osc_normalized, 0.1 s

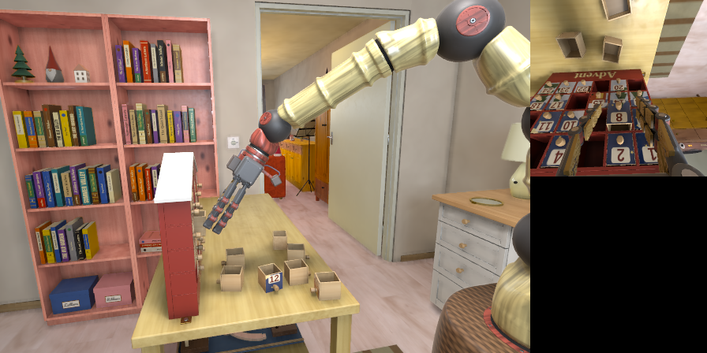R 647 -329 207, 58 -1 -82, 1 100 0, 70. Base. Camera 650 369 448, -19 -96 -19, -98 20 -2

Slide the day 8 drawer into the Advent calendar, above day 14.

[-0.023, -0.061, 0.018, 0.000, 0.000, 0.000, -0.07, 0.000, 0.000, 0.000]
